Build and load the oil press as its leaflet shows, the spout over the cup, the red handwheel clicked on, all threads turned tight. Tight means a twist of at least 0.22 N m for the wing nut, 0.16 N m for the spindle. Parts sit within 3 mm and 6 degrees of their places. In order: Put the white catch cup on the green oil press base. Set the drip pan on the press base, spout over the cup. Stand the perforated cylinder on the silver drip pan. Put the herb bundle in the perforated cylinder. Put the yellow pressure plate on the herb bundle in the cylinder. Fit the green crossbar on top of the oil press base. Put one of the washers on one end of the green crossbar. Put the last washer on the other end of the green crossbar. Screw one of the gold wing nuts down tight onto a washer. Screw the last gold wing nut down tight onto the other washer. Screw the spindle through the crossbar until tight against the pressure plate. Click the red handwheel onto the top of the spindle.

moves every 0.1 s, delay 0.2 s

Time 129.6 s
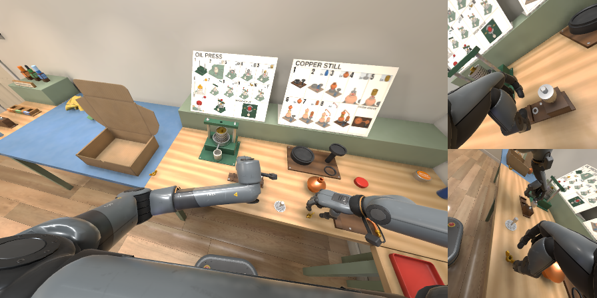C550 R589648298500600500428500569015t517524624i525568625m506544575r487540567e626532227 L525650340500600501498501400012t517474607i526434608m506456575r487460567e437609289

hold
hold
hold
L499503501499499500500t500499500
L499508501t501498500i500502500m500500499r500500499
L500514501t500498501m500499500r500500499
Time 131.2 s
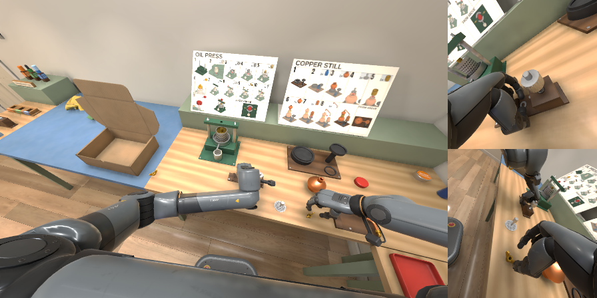C550 R589647298500600500428500569015t517524624i525568625m506544575r487540567e626532227 L526661340500600500499500400005t518469607i525438608m506456573r487460566e439611287

L500501500
L500502500i500497502
hold
L500502500499500500500i500497502
R500500501
Lt500502502
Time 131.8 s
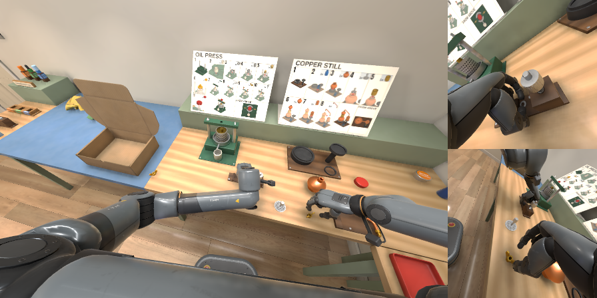C550 R589647298500600500428500569015t517524624i525568625m506544575r487540567e626532227 L526661340500600500499500400005t517469607i525438608m506456575r487460567e439611287

R500500500 L500500500
Lt500502502
Lt500502501
hold
hold
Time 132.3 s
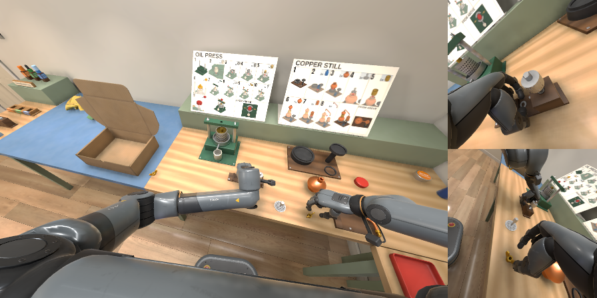C550 R589647298500600500428500569015t517524624i525568625m506544575r487540567e626532227 L526661340500600500499500400007t517470608i525437609m506456575r487460567e439611287

Lt500497500i500504500
Lt500495500i500505500
Li500506500
Li500506500
Lt500502499i500501499
L500502500t501499498i500503498m500500499r500500498
Li500503497m500500497r500500497
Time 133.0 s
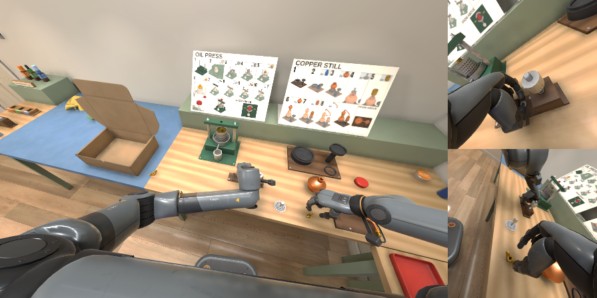C550 R589647298500600500428500569015t517524624i525568625m506544575r487540567e626532227 L526661340500600500499500400002t517467608i525441610m506456575r487460567e439611287

Lt501496499i500504499
Lm500500497r500500497
Lm500500497r500500497
Li500504498m500500497r500500497
hold
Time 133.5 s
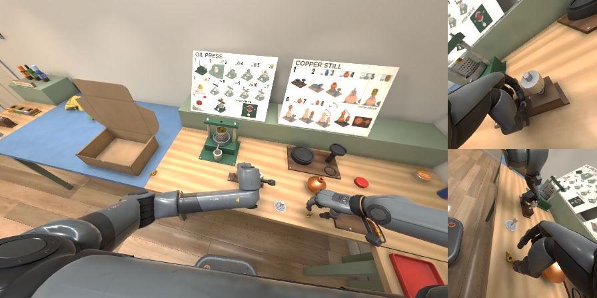C550 R589647298500600500428500569015t517524624i525568625m506544575r487540567e626532227 L526661340500600500499500400002t517468608i525442609m506456572r487460564e439611287

L500500500m500500497r500499497
L500497500
L499493501
L499487503501502500500m500499498r500499499
L498479508501506500500
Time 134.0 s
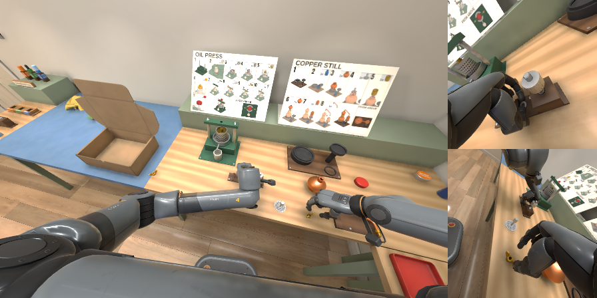C550 R589647298500600500428500569015t517524624i525568625m506544575r487540567e626532227 L526661340500600499499499400002t517468608i525442609m506456567r487459559e439611287

L496472516500510500500
L493465525500515500500
L492461530500519500500e481476522
L492459534500521500500
L491459536500522500500
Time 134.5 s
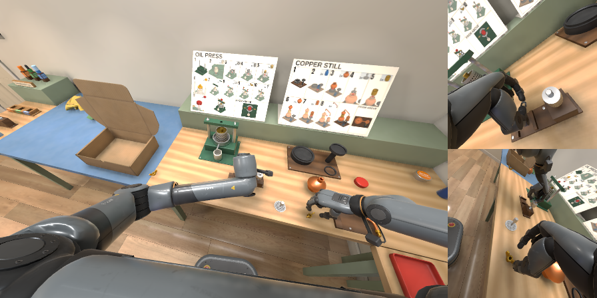C550 R589647298500600500428500569015t517524624i525568625m506544575r487540567e626532227 L524648347500600500485500401002t517468608i525442609m506455565r487458558e434606292

L491460536500522499500
L491461536500523500500
L490462538500524500500
L490464540500525500500
L490468541500525500500
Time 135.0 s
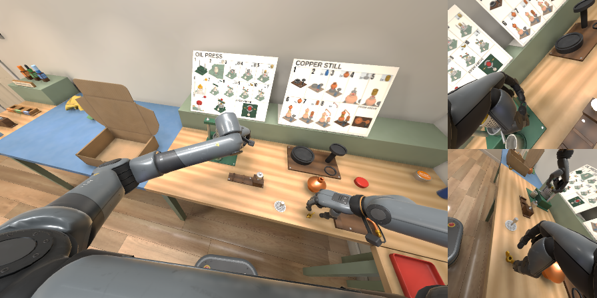C550 R589647298500600500428500569015t517524624i525568625m506544575r487540567e626532227 L520626366500600500446500416002t517468608i525442609m506455565r487458558e427591304

L490473539500524499500
L492481532500521499500
L494489523500516500500
L497496513500509500500
L499500505501504500500
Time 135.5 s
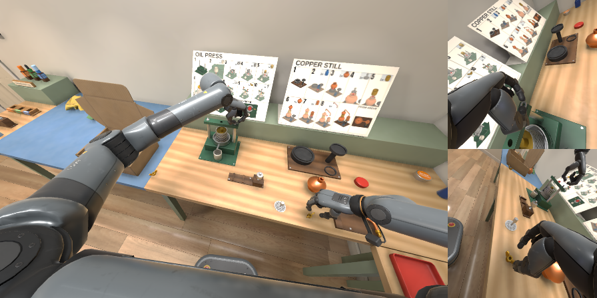C550 R589647298500600500428500569015t517524624i525568625m506544575r487540567e626532227 L515611385500600500417500444002t517468608i525442609m506455565r487458558e430575313

L499501501
L499501500
L499501500500500500500
hold
hold
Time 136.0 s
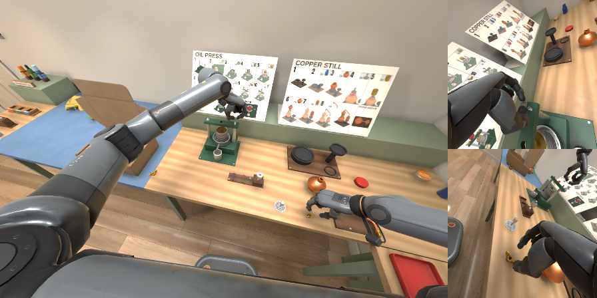C550 R589647298500600500428500569015t517524624i525568625m506544575r487540567e626532227 L514609390500600500411500455002t517468608i525442609m506455565r487458558e433573314

hold
L500502500
L501504500
L501506500
L500506500
L500505500
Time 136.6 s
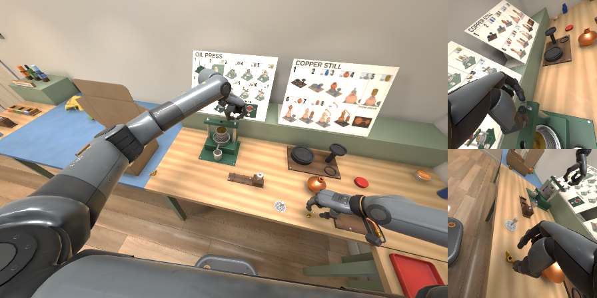C550 R589647298500600500428500569015t517524624i525568625m506544575r487540567e626532227 L514610390500600500411500455002t517468608i525442609m506455565r487458558e433573314

L500505499
L500505499
L500505500
L500506500
L500506500
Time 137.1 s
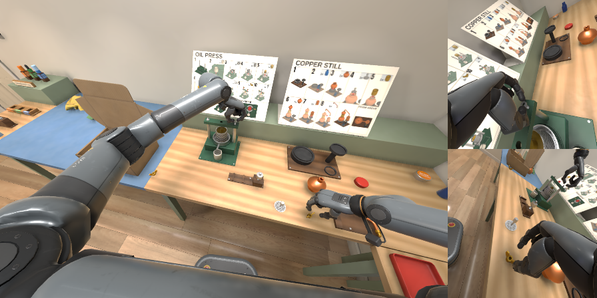C550 R589647298500600500428500569015t517524624i525568625m506544575r487540567e626532227 L514614390500600500411500455002t517468608i525442609m506455565r487458558e433574314

L500505500t501495498
L500505500
L500506500
L500505500
L500500500
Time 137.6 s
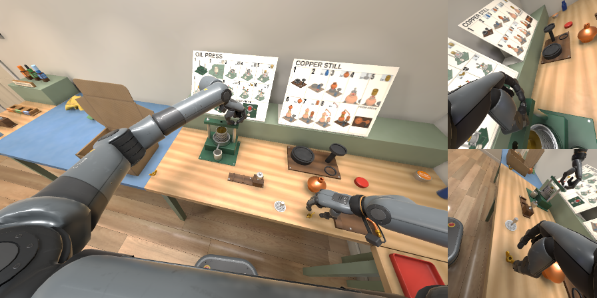C550 R589647298500600500428500569015t517524624i525568625m506544575r487540567e626532227 L514616390500600500411500455002t517468608i525443609m506455565r487458558e434575314

hold
hold
hold
hold
hold
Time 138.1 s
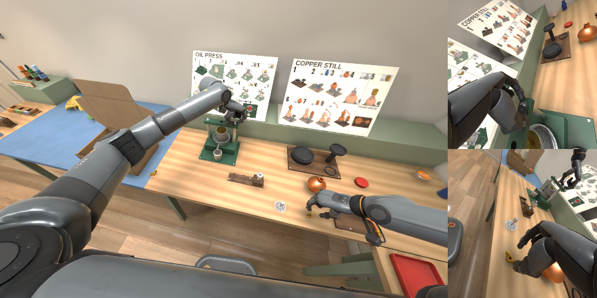C550 R589647298500600500428500569015t517524624i525568625m506544575r487540567e626532227 L514617390500600500411500455002t517467608i525442609m506455565r487458558e434576313

Lt501497499i500503499
Lt500499500i500501500
Lt500501500i500499500
Li500498500
Lt500502500i500497500
Lt500503500i500497500
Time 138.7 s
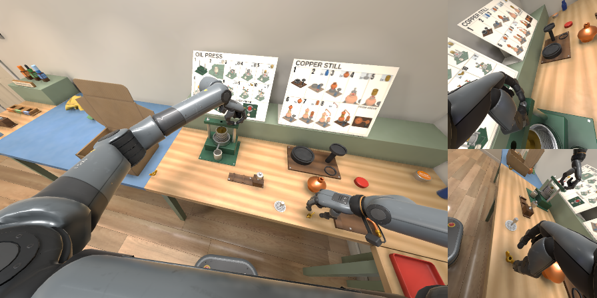C550 R589647298500600500428500569015t517524624i525568625m506544575r487540567e626532227 L514617390500600500411500455002t517468608i525442609m506455565r487458558e434576314

Lt500507501i501494500m500500501r500500501
Lt500508500i501494500m500501505r500501504
Lm500500506r500502506
Lm500500506r500501506
Lt500499500i500499500m500500505r500501504
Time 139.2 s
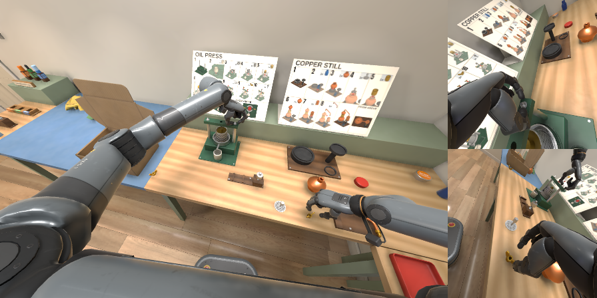C550 R589647298500600500428500569015t517524624i525568625m506544575r487540567e626532227 L514617390500600500411500455009t517472608i525437609m506455566r487458559e434576314

Lt500498500r500500503
Lt500499500i500501500
L500499500t500499500i500499500m500500501
L500497500i500499500
L500493500i500499500
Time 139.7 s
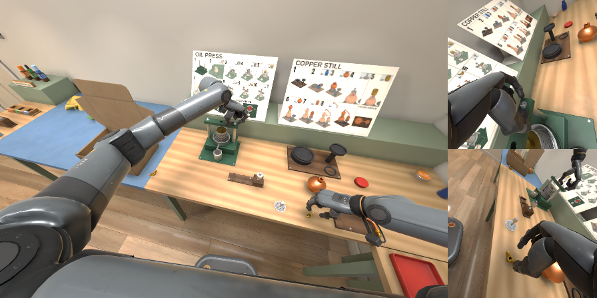C550 R589647298500600500428500569015t517524624i525568625m506544575r487540567e626532227 L514617390500600500411500455014t517475607i526434609m506456574r487460566e434576313

L500490500
L500490499
L500491499
L500494500
hold
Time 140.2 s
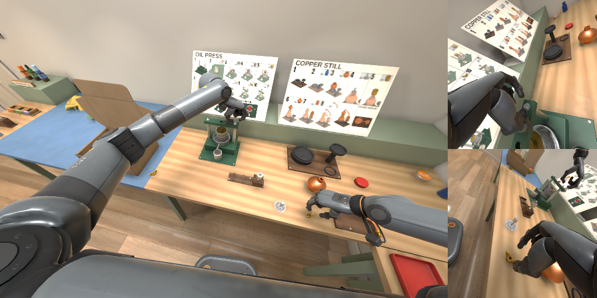C550 R589647298500600500428500569015t517524624i525568625m506544575r487540567e626532227 L514613390500600500411500455013t517474607i526433609m506456575r487460567e433574314

L500500500
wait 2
Lt500502503i500497505
Lt500508511i501486513
Lt499524515i502472515
Lt500529512i503468508
Lt500528504i502480502
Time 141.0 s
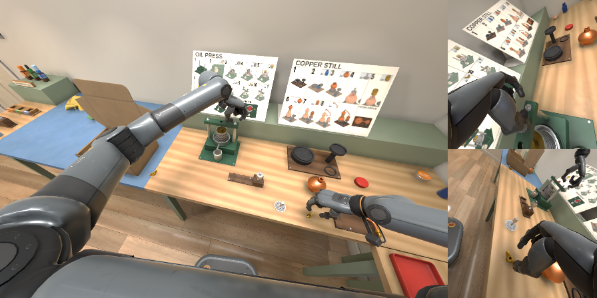C550 R589647298500600500428500569015t517524624i525568625m506544575r487540567e626532227 L514612390500600500411500455018t517477612i526428616m506456575r487460567e433574314

Lt501517499
Li500497499
hold
hold
Lt500501500
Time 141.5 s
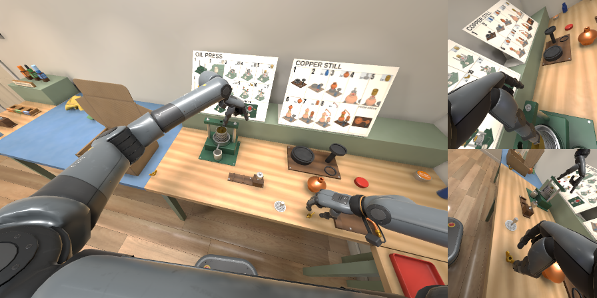C550 R589647298500600500428500569015t517524624i525568625m506544575r487540567e626532227 L514612390500600500411500455068t517511622i529397624m506456575r487460567e433574314

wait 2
L499499499t500499500i500498499
L496497496500502500500t500494502i500504500
L491495492500504501500t500488502i499509500
L482493485500507501500t500486501i499508499
L473492477499510500500t500489500
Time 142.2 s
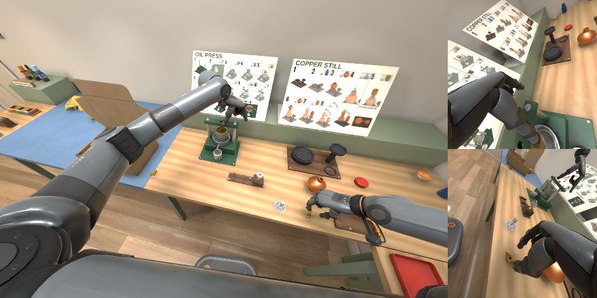C550 R589647298500600500428500569015t517524624i525568625m506544575r487540567e626532227 L513611390500600500410500456066t517512622i528402626m506456575r487460567e432574314

L465496472499513500500t500491499i500506499
L460503469499515500500t499489500i499510500
L457511469499516500500t500487500i499512500
L456517470499517500500t500488500i499511500
L455520472499517500500t500491500i499512500
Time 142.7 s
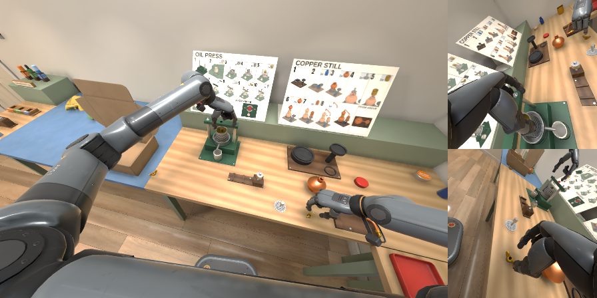C550 R589647298500600500428500569015t517524624i525568625m506544575r487540567e626532227 L498609377500600500403500475041t517493623i527415625m506456575r487460567e417575308

L454521473499517500500t500493500i500505500
L453521475499517500500t500493500i500506500
L452521477499517500500t500501500i500505499e476497478
L451521479500517500500t500497499i499509498m500500497r500500497
L450521481500517500500t500498500i500501500m500500501r500500501
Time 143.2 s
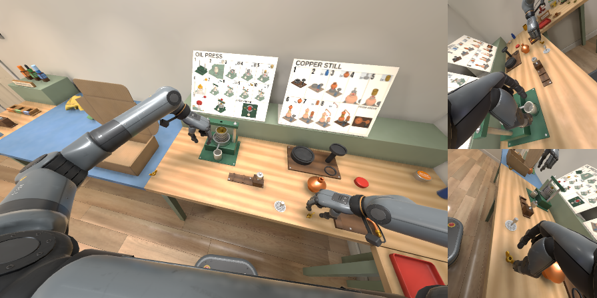C550 R589647298500600500428500569015t517524624i525568625m506544575r487540567e626532227 L474620362500600500400500506019t517478624i526429625m506456575r487460567e400578295

L450521483499517501500t500496500i500501500m500501500r500501500
L449520485499516501500t500499500i500497501m500500502r500500501
L449520487499516500500
L448521488499516500500
L449521491500516501500
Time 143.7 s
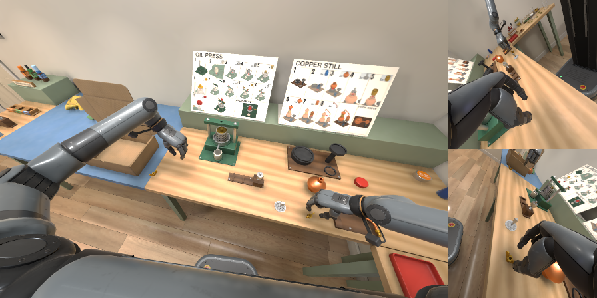C550 R589647298500600500428500569015t517524624i525568625m506544575r487540567e626532227 L447631352500600501407500536014t517475623i525434624m506456575r487460566e390577284

L451521493500516501500
L458521494500513501500
L467520496500510501500e501500502
L479516498500507501500
L489511500
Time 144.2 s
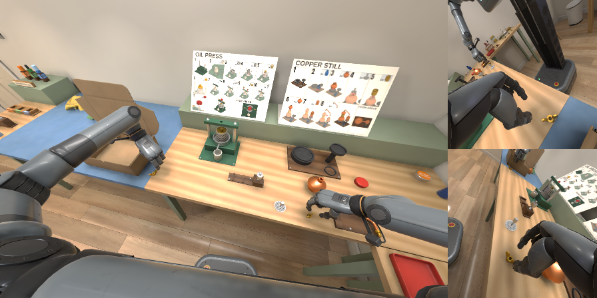C550 R589647298500600500428500569015t517524624i525568625m506544575r487540567e626532227 L423641348500600500420500560015t517476623i525432625m506456575r487460566e388577281

L496506500
hold
L500500499
L500500499500501500500
hold
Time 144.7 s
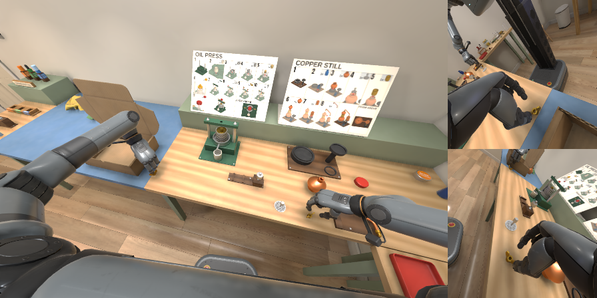C550 R589647298500600500428500569015t517524624i525568625m506544575r487540567e626532227 L415647347500600500425499566015t517476623i525432625m506456575r487460566e389577282

hold
L500504501500499500500
L501509501
L501516501
L500520501500499500500
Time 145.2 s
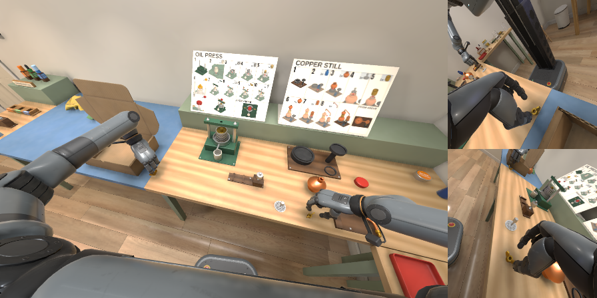C550 R589647298500600500428500569015t517524624i525568625m506544575r487540567e626532227 L415648347500600500425499566015t517476623i525432625m506456575r487460566e389578282

L500519501
L500515501
L500510500
L500505500500500500500
L500502500
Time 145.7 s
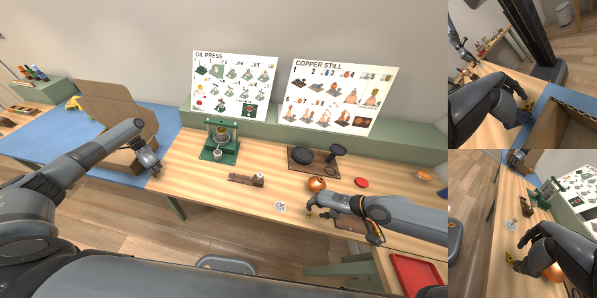C550 R589647298500600500428500569015t517524624i525568625m506544575r487540567e626532227 L415656347500600500424500565015t517476623i525432625m506456575r487460566e393582284

hold
Li500499500
hold
Lt500498500i500502500
Lt500496500i500504500
hold
Lt500496500i500505500
Lt500497500i500505500
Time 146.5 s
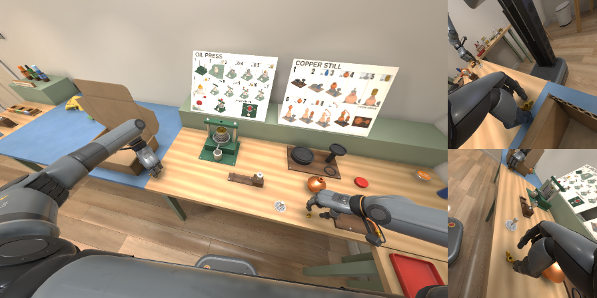C550 R589647298500600500428500569015t517524624i525568625m506544575r487540567e626532227 L415658348500600500424500565012t517473623i525433625m506456575r487460566e393583284

L499502501500500500500t500497500i500505500
Lt500497500i500507499
Lt499497500i499507499
Lt500497500
L499502500t500501500i500501500
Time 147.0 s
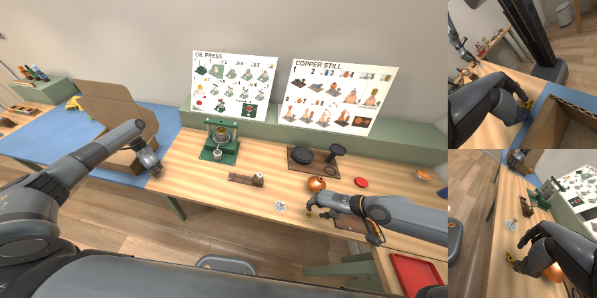C550 R588647298500600500428500569015t517524624i525568625m506544575r487540567e626532227 L415658348500600499424500565005t517469623i525438625m506456575r487460566e393583285

Lt501497499i500504498m500500499
Lt501493498i499508497m500500497r500500497
hold
Lm500500497r500500497
Lm500500497r500500497
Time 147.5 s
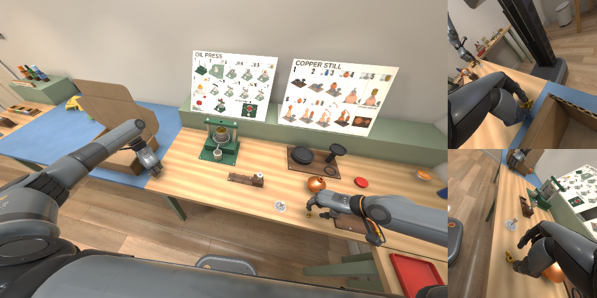C550 R589647298500600500428500569015t517524624i525568625m506544575r487540567e626532227 L415658348500600500424500565003t517468623i525441624m506456573r487460565e393583284

Lm500500497r500500497
Lm500500497r500500497
hold
R500504501500501500500 Lm500500497r500499497
R499509501500502500500
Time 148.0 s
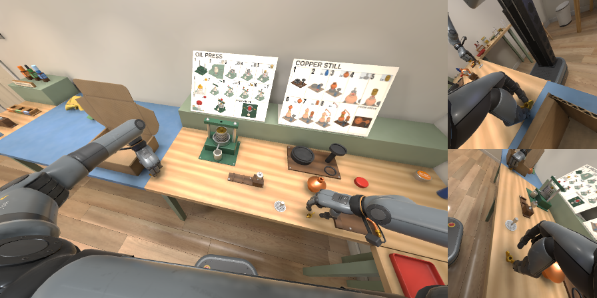C550 R589647298500600500428500569015t517524624i525568625m506544575r487540567e626532227 L415658348500600500424500565002t517468623i525441624m506456569r487460560e393583284

R498516501500502500500 Lm500500497
R498520501500502500500 Li499506498m500500497r500499499
R499519500
R499516500500501500500
R499510500
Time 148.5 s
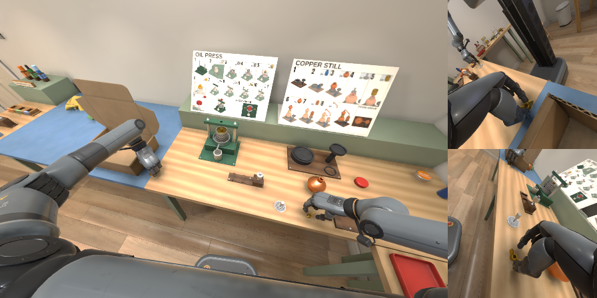C550 R588654298500600500430500571015t517524624i525568625m506544575r487540567e628537230 L415658348500600500424500565002t517468623i525441624m506456565r487459558e393583284

R499505500
hold
R501502500
Ri500501500
hold
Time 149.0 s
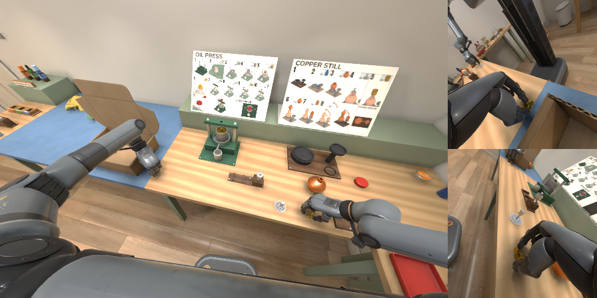C550 R588658298500600500431500572015t517524624i525567625m506544575r487540567e629541231 L415658348500600500424500565002t516468623i525441624m506456564r487458557e393583284

Rt500503500i500498500
R502502500t500505500i500496500
R503502501
R503502501t500505500i500495500
Rt500505500i500496500
Rt499505500i499496500
